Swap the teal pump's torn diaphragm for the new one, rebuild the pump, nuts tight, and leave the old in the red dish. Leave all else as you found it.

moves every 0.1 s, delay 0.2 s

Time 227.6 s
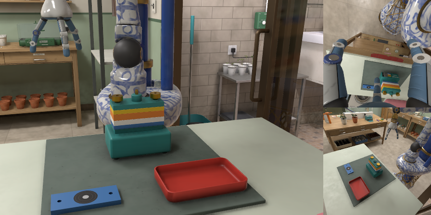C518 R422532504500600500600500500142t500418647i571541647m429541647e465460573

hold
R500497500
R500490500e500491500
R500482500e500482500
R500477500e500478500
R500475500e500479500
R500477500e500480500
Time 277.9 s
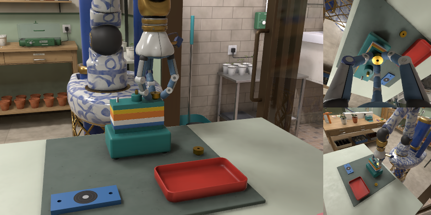C518 R496551446500600500531500405026t500481647i518510647m480512647e463448509

R499500500499443500500t500505498i492494496
R499499500499441500500t500505498i492493496m508497497
R500499500500441500500t500506498i491492495m509497497
R500499500500441500500t500507497i490491494m510496495
R500499500500441500500t500508497i489491494m512495495
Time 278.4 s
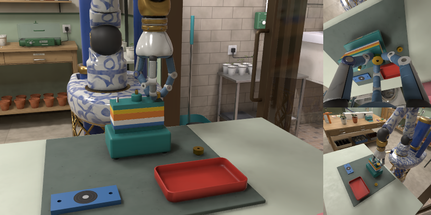C518 R496551446500600500589500454022t500483646i516511647m482509646e462448508

R500499501500441500500
R500499501499441500500
R499499501499441500500
R499499501500441500500
R499499501500441500500
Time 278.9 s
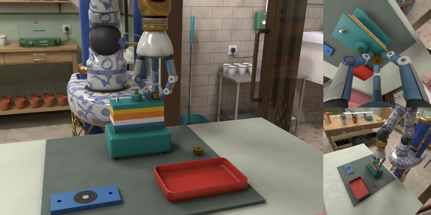C518 R497551446500600500580500560021t500482646i516510646m483509646e459449507

R499499501500441500500e491502496
R499499501500445500500t500507497i493493496m509497496
R499499501500464500500t500503499i497498499m503499499
R499500501500489500500t500499500i500501500m500501500
R499500501500521500500i501501500m499501500
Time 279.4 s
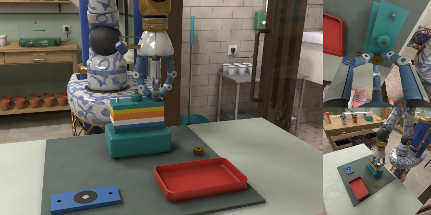C518 R497550446500600500482500598021t500482646i515509646m482509646e456449505

R499500501501547500500t500498500i502501500m498502500
R500500500501558500500i502502500m498501500
R500500500500559500500t500498499i503502500m498501500
R500499500500559500500
R500499500500559500500t500498500i502501500m500501500
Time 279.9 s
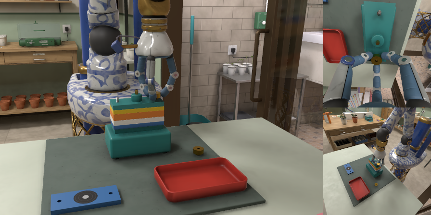C518 R496550446500600500528500596026t500479647i517511647m480510646e457449505

R500500500501559500500i502500500
R500500500501559500500t500499500
R500500500500559500500t500499500
R500500500500558500500
R500500500501559500500
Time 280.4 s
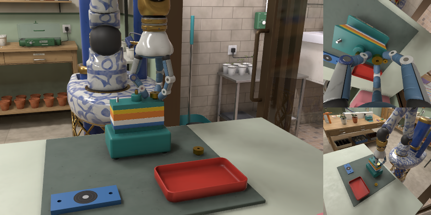C518 R496550446500600500599500516031t500477647i520512647m480511646e460449507

R500500499501559500500t500502500i497499500m502499500
R500500500501559500500t500505500i495498500m503498500
R500499500500555500500
R500499500500534501500t500505500i495497500m504498500
Rt500504500i500500499
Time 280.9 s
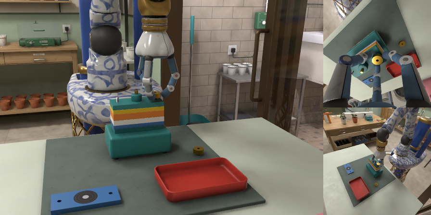C518 R497550446500600500558500418028t500478646i519511647m481511646e462448508

R499500500t500502499i496498498m502499499
Rt500505498i491495496m506496497
R500500500500496499500t500507496i487493494m510494495
R499500500500476499500
R499500500500453500500t500507496
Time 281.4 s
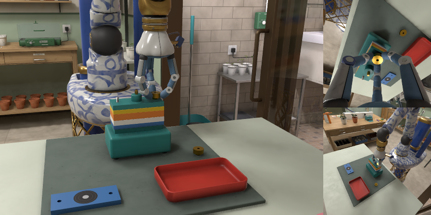C518 R497550446500600500531500405023t500482646i517510647m483510646e463448509

R499500500499443500500t500507497i488492494m510494495
R499499500499442500500t500508497
R499499500500442500500
R500500500500441500500
R499499500499441500500
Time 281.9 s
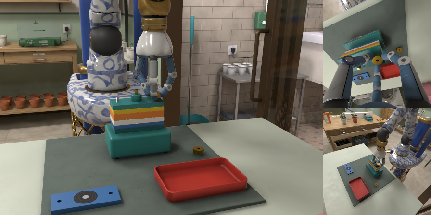C518 R497550446500600500590500456021t500482646i516510646m483510646e461448508

R499499501499442500500
R500500500500442500500i489491494m512494494
R500499500500442500500
R499499500499441500500
R499500501499441500500
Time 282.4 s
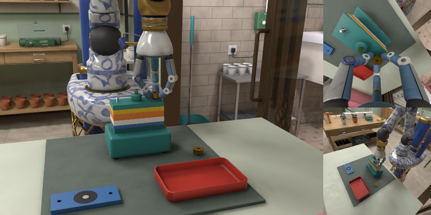C518 R497550446500600500579500561021t500482646i515511646m483509646e459449507

R500499501500442500500t500508496i491491494
R500499500500446500500t500506497i493493496m510496496
R500500500500464500500t500503499i498498499m503499499
R499499501500489500500t500499500i500501500m499500500
R499499500500521500500i501501500m499501500
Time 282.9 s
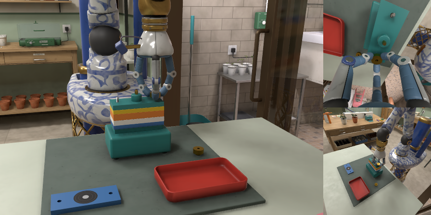C518 R497550446500600500482500598021t500482646i515510646m483509646e456449505

R500500500500547500500t500499500i501502500m498501500
R500500500500557500500t500498500i502502500m498501500
R500500501501559500500t500498500i503502500m497501500
R500500500501559500500m499501500
R500500500500559500500t500498500i503501500
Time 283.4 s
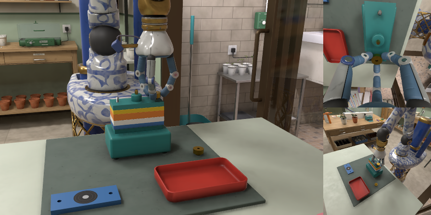C518 R496550446500600500527500596026t500479647i517511647m481510646e458449506

R500500500500559500500i502500500m500501500
R500500500501559500500
R500500499501559500500
R500500500500559501500
R500499500500559501500
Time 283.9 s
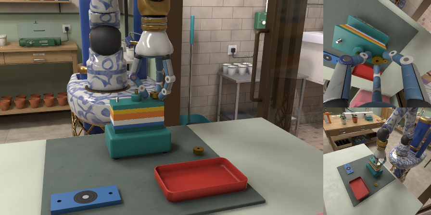C518 R496550446500600500599500517031t500476647i520512647m479511646e460449508

R500500500501559500500t500503500i498498500m502499500
R500500500501559500500t500505500i496497500m504498500
R500500500500555500500t500505500
R500500500500535500500t500505500i496497500m504498500
R499500500500510500500i500501500m504498500
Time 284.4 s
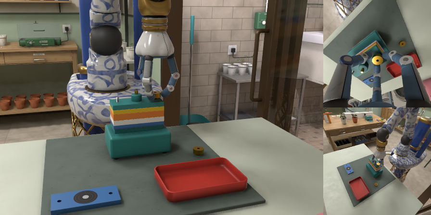C518 R496550446500600501557501418028t500479647i519511647m480511647e463449508

R499500500500479500500t500503498i494498497m504497498
R500500500499454500500t500506497i490496495m508495496
R500500500500443500500t500507496i489493494m509495495
R500499500500441500500t500508497i490492495m510496495
R500499500500441500500t500508496i489492494m512496494
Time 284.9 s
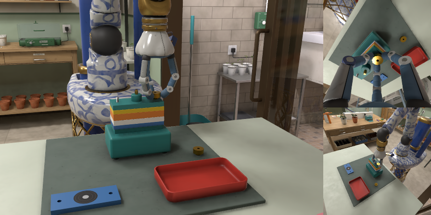C518 R497550446500600500560500420022t500482646i517510646m483509647e463448509

R500499500500441499500t500509496
R500499500500441499500m513495494
R500499500499441500500
R500499501499441500500i489492495
R500499501500441500500
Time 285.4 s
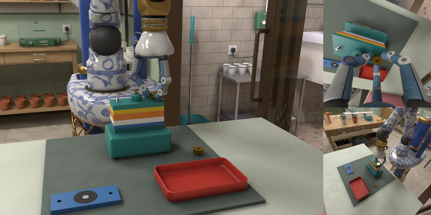C518 R496550446500600500598500520021t500483646i516509646m483509646e460449507

R500499501500441500500
R500499501499441500500e491500496
R499499501500441500500
R499499501500445500500t500507497i492494496m510497496
R500499501500464500500t500502499i498498499m504499499
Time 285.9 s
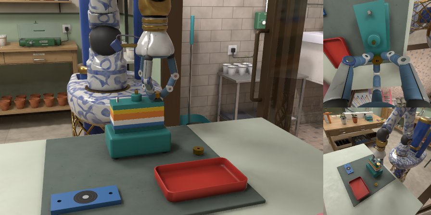C518 R497550446500600500525500597021t500482646i516509646m483508646e457449506

R499499501500489499500t500499500i501500500m500501500
R499499501500521500500t500499500i501501500m499501500
R499500501500547500500t500499500i502501500m499501500
R500500500500557500500t500498500i502502500m498501500
R500500500501559500500t500497500i503502500m497501500
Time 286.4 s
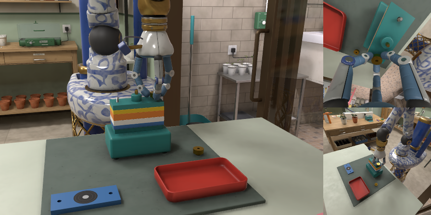C518 R496550446500600500485500599024t500480647i517509647m482509647e456449505

R500500500501559500500t500498499m498501499
R500500500500559500500
R500499500500559500500t500499500i501501500m500501500
R500499500501559500500
R500500500501559500500
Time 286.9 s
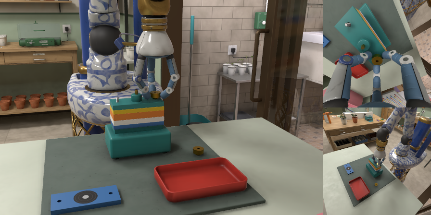C518 R496550446500600500582500558030t500477646i520511647m479511646e459448507

R500500500501559500500
R500500500500558501500
R500500500500558501500t500503500i497499500m503499500
R500500500500559500500t500505500i496498500m504498500
R499500500500555500500t500505500i496498500m504498500
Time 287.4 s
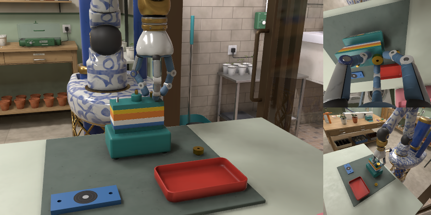C518 R496550446500600500588500452032t500476647i521512647m479512647e461448508

R499500500500534500500t500505500i496497500m504498500
R500500500500512500500t500501499i498499499m502499499
Rt500504498i493497497m506497497
Rt500506496i490496495m508495495
R500499500500496500500t500506497
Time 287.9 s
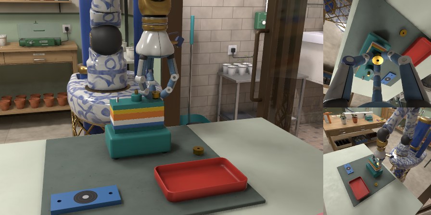C518 R496550446500600500531500405023t500481647i518509647m483510647e463448509

R500499500500475500500m507495497
R500499499500453499500t500505498m507496497
R499499500500444499500t500506498m508496496
R499499500500442500500t500507497i491495495m510496495
R500499500499441500500t500508497i490493495m512496495
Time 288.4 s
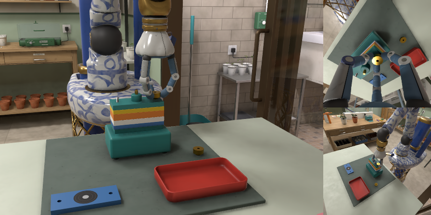C518 R497550446500600500563500422021t500482646i516510646m483508646e462448508

R500499500499441500500i489492494m513495494
R500499500500442500500i490493495
R500499500500442500500
R500499501500441500500
R500499501499441500500
